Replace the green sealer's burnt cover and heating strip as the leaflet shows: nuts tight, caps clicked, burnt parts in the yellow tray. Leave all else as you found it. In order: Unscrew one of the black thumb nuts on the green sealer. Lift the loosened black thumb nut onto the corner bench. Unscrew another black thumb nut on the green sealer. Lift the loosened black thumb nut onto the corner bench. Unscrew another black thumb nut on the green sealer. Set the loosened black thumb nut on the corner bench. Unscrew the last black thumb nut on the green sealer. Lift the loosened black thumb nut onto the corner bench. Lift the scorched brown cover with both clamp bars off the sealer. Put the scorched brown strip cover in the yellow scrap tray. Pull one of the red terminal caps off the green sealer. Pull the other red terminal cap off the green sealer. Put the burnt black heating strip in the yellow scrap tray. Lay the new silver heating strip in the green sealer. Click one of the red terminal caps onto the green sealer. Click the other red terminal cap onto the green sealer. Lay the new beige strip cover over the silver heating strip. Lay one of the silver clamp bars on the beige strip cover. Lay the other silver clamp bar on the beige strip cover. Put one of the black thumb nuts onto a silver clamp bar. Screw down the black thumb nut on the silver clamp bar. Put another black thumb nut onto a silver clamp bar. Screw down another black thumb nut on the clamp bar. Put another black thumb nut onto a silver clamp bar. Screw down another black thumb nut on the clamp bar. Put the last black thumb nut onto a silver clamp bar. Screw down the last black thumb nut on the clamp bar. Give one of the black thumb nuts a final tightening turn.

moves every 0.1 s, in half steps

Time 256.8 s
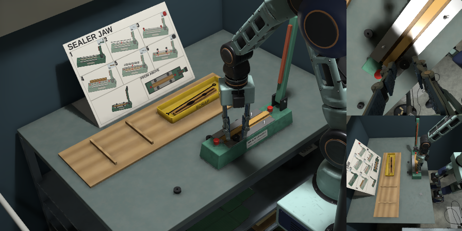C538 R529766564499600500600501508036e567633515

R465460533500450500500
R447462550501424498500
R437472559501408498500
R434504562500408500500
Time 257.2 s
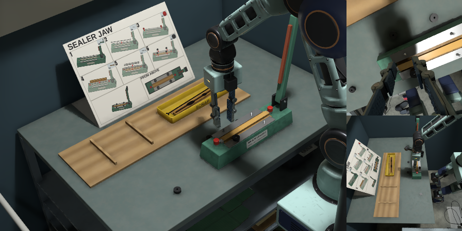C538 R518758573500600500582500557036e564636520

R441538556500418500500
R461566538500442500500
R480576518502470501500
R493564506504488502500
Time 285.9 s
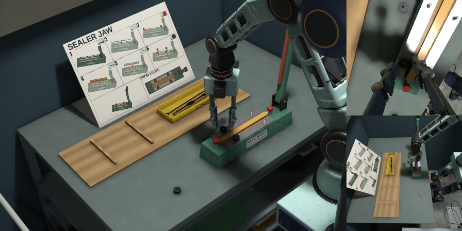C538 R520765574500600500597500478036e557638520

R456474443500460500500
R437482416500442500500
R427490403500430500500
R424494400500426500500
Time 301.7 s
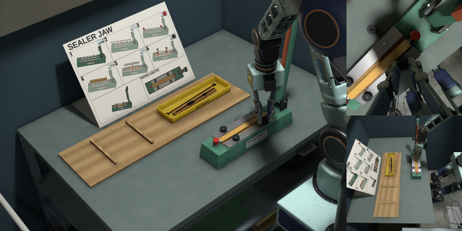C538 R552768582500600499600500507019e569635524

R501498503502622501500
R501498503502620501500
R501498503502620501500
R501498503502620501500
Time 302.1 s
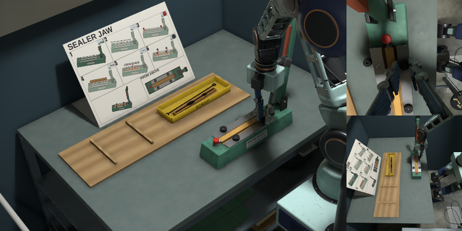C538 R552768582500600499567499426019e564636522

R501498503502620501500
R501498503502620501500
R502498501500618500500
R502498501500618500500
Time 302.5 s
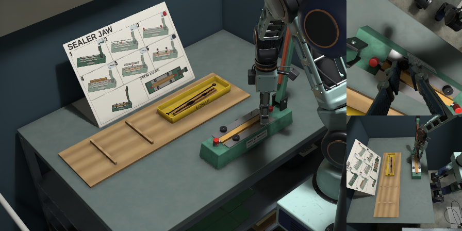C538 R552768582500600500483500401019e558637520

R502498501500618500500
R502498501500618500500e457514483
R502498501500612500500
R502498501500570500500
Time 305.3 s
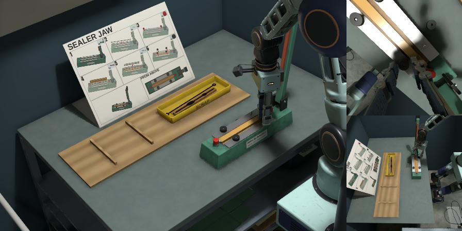C538 R552768583500600500481500598027e576635526

R500500500500570500500
R500500500500610500500
R499500502502618501500
R499500502502620501500
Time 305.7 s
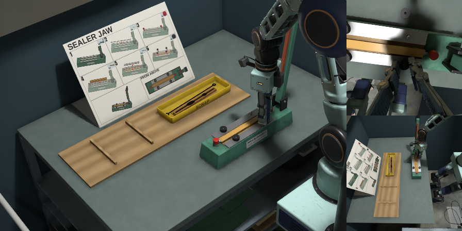C538 R552768582500600500557500582020e573635525

R499500502500620500500
R499500502500618500500
R499500502502620501500
R499500502502620501500e475502488
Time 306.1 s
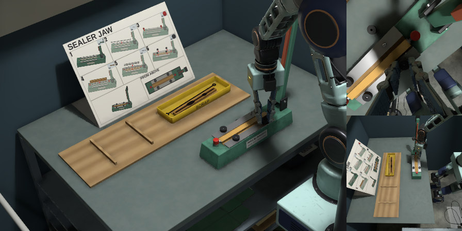C538 R552768582500600500600500507020e569635524

R499500502502620501500
R501498503500620500500
R501498503500620500500
R501498503502618501500
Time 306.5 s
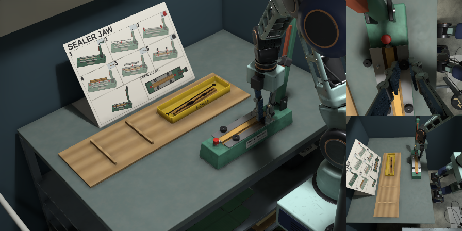C538 R552768582500600499567499426020e564636522

R501498503502618501500
R501498503502620501500
R502498501502620501500
R502498501502618501500
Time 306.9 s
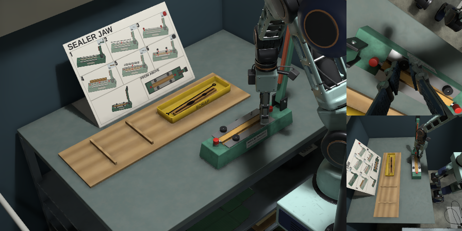C538 R552768582500600499483499401020e558637520

R502498501500618500500
R502498501501618498500e457514483
R502498501501608498500
R502498501501570498500
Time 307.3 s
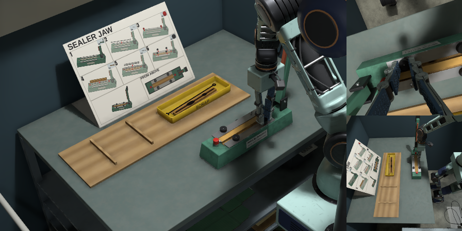C538 R552768583500600500417500445020e550640517

R502498501501524498500
hold
hold
R502498501500450500510
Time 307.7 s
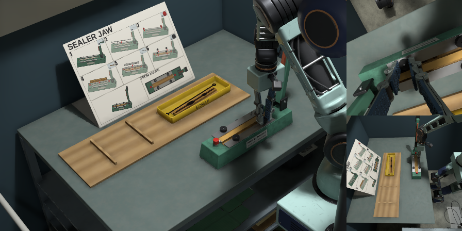C538 R552768583500600500416500445020e549641516

R502498501500400500500
R501498498501382498500
R499500497501380498500
R498500499500382500500
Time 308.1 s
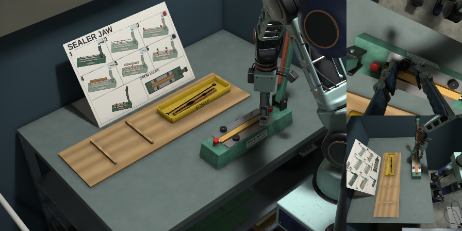C538 R552768582500600500488500401030e557638519

R500500500500382500500
R500500500500378500500
R500500500500382500500
R500500500500380500500
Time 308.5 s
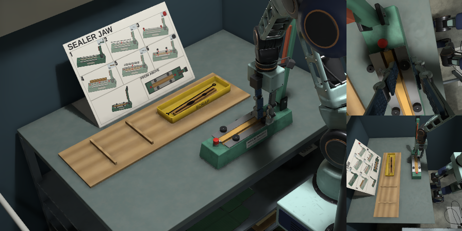C538 R552768583500600500571500429030e563636521

R500500500500380500500
R500500500500382500500
R500500500501382498500
R500500500501382498500
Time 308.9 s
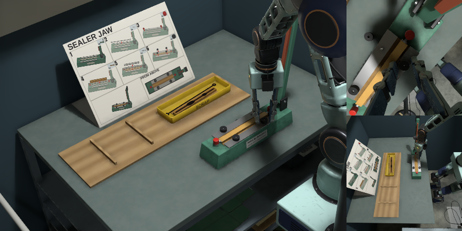C538 R552768583500600500599500511031e568635523

R500500500498382499500
R500500500498380499500
R500500500500382500500
R500500500500380500500
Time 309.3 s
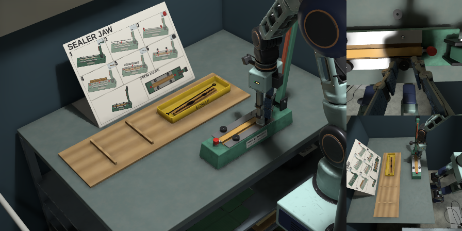C538 R552768582500600500553500585030e573635525

R500500500500382500500
R500500500500382500500
R500500500500398500481
R500500500500482500500
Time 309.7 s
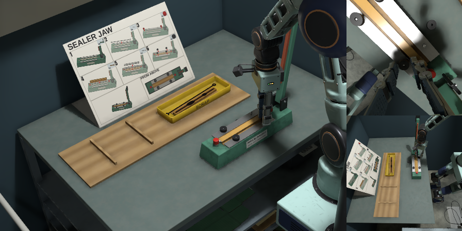C538 R552768583500600500480500598026e576635526

R500500500500570500500
R499500502502612501500
R499500502500620500500
R499500502500618500500
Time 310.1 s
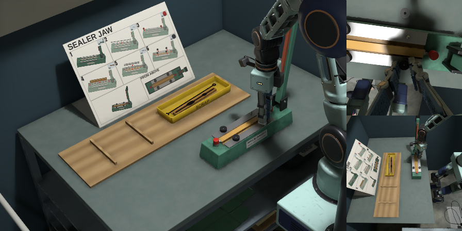C538 R552768582500600499557500582021e573635525

R499500502500620500500
R499500502502620501500
R499498502502618501500e475502488
R499498502502618501500
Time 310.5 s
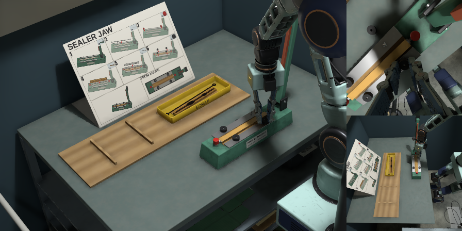C538 R552768582500600500600500507021e569635523

R499498502500620500500
R501498503500620500500
R501498503502618501500
R501498503502618501500
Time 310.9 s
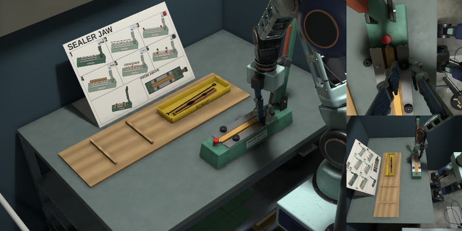C538 R552768582500600499567499426021e564636522

R501498503502620501500
R501498503502620501500
R502498501502620501500
R502498501502620501500
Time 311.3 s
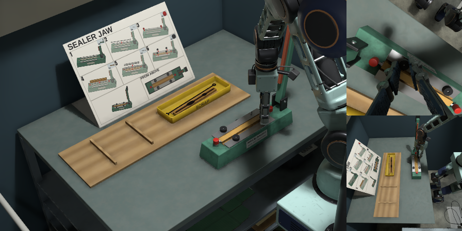C538 R552768582500600499495499400021e558637520

R502498501501620498500
R502498501501616498500
R500498500500608500500
R500498500500568500500
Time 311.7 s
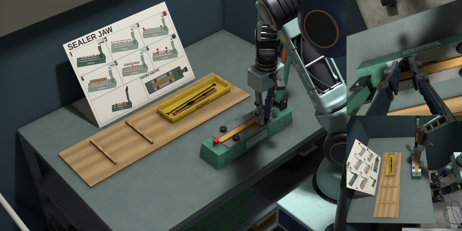C538 R552768583500600500417500445021e551640517

R500498500501526498500
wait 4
R500496500
hold
hold
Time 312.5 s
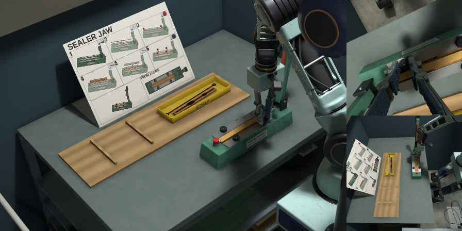C538 R552768583500600500414500449021e550640517

R500496500500450500510
R500496500500400500509
R500496500501384498500
R501500498501382498500
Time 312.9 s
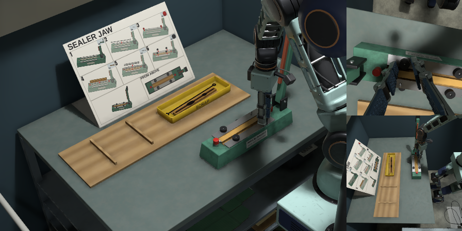C538 R552768583500600500467500405030e555638518

R501502498500380500500
R502500501500382500500
R500500500500380500500
R500500500500382500500
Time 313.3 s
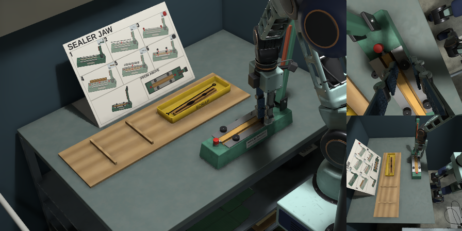C538 R552768582500600500553500415030e562636520

R500500500500382500500
R500500500498380499500
R500498500498382499500
R500500500500382500500
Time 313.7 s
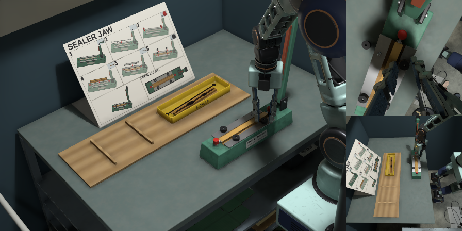C538 R552768583500600500599500488030e567635523

R500500500500382500500
R500500500500380500500
R500500500500382500500
R500500500500382500500
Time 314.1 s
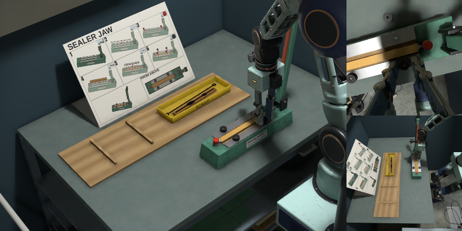C538 R552768582500600500571500570030e572635524

R500500500500380500500
R500500500500380500500
R500500500501382498500
R500500500500396500482
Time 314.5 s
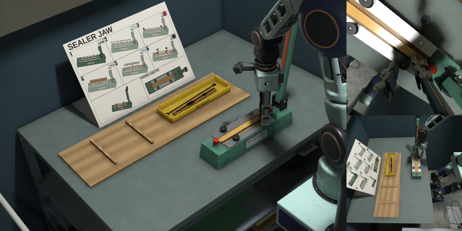C538 R552768583500600500490500599030e576635526

R500500500500482500500
R500500500500570500500
R497500501500610500500
R497500501502620501500e474500489
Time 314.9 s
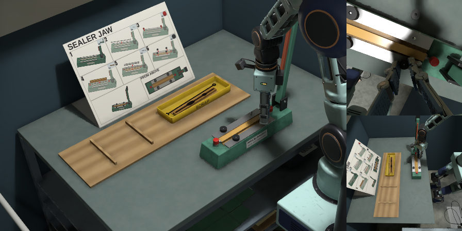C538 R552768582500600499537500593020e575635526

R497500501502624501500
R498500504502620501500
R498500504500620500500
R498500504502620501500
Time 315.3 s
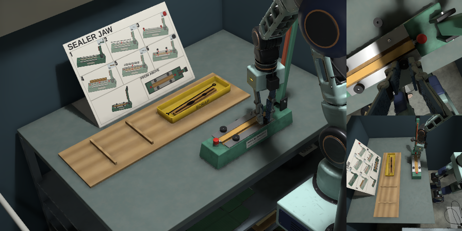C538 R552768582500600499596500529019e570635524

R498500504502622501500
R498500504502620501500
R500500504502620501500
R501500503502618501500
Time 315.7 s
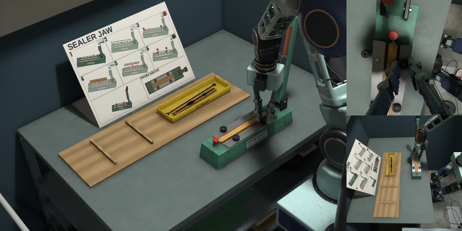C538 R552768582500600499583500444019e565636522

R500500500500454500500
hold
hold
hold
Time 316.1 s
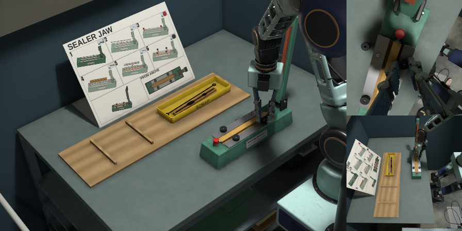C538 R552768582500600500596500473019e567635522

hold
R500500500500500500516
hold
hold
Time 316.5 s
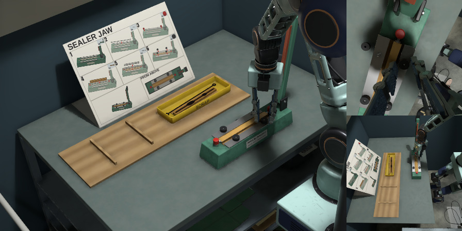C538 R552768582500600500596500473036e567635522

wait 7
R500502500
hold
hold
hold
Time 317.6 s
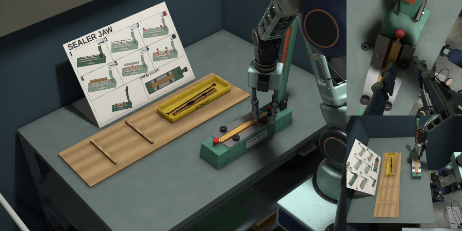C538 R552768582500600500596500473036e567636523

R500488500
R497476503500496500500
R482466517500474500500
R467460534500448500500
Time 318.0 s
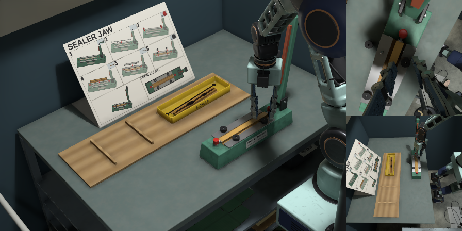C538 R550764583500600500598500480036e568635521

R452462549500424500500
R442474556498410499500
R440506558498408499500
R446540554500418500500
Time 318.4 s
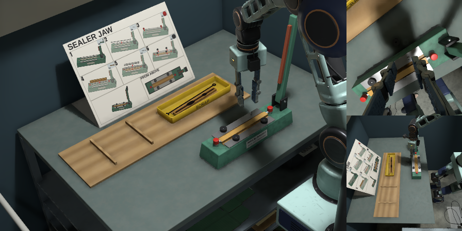C538 R540758594501600499594500534036e564639529

R463564537502444501500
R482574518502470501500
R493564506501488503500
R497546501501496503500
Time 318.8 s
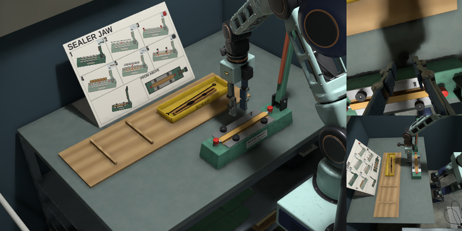C538 R533773600501600499575500566036e559646539

R500522500
hold
hold
R502518501
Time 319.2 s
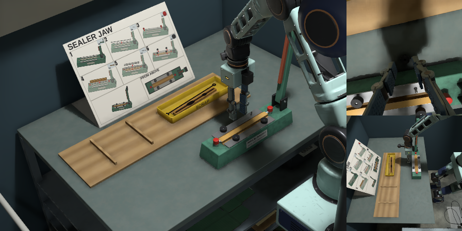C538 R533776600500600499575500566036e559647540

R501536503
R499538502
R500528500
R501514498
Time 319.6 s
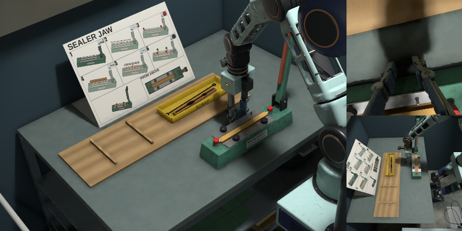C538 R533783601500600499575500566036e557651544

hold
R500500500
R500500500500500500475
hold
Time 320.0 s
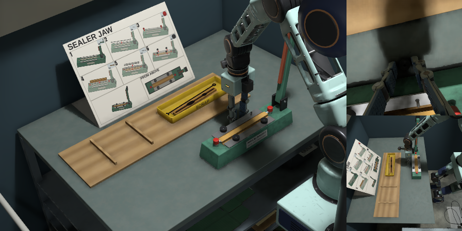C538 R533783601500600499575500566029e557651544

hold
hold
hold
hold
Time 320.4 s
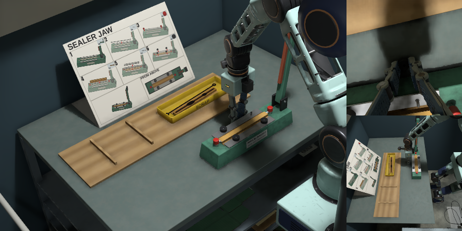C538 R533783601500600499575500566021e557651544

hold
hold
R500492500
R500480500
R500452500
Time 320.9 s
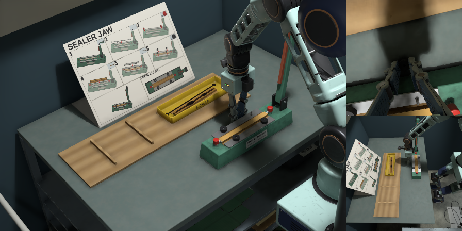C538 R534782600500600499575500566020e558650543

R502424501500498500500
R506402496500484500500
R510396491500466500500
R519426484498434499500
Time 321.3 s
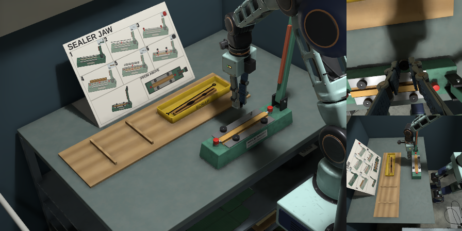C538 R535762600499600500566500575020e564641534

R529464477499408497500
R530488473499402497500
R527496476498412499500
R522506483498434499500
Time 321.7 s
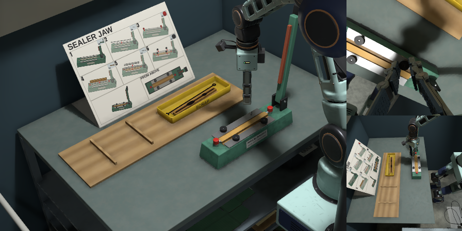C538 R540757595500600500512500599020e572637530

R513516490498458499500
R506512496498480499500
R501506498500494500500
hold
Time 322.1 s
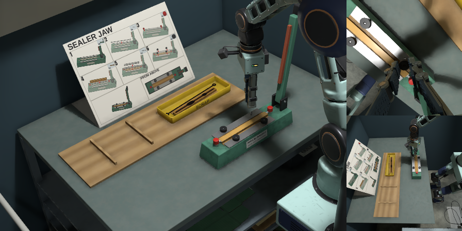C538 R542759593500600499485501599020e573637530

hold
hold
R502504501
R504508500
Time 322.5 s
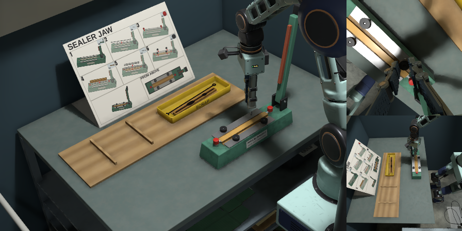C538 R543760593500600499485501599020e573637530

R504510500
R504508502
R501510503
R500510500
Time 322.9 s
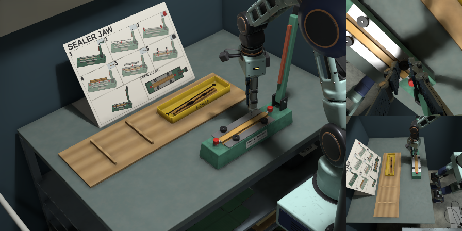C538 R543762593500600499485501599020e573638531

R500510500
R500510500
R500510500
R500510500
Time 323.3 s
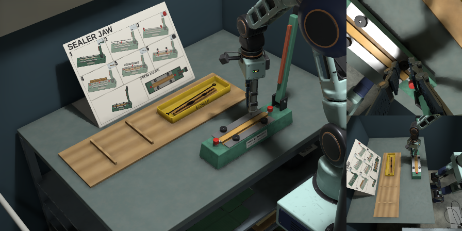C538 R543764593500600499485501599020e573638533

R500510500
R500510500
R500510500
R501510498
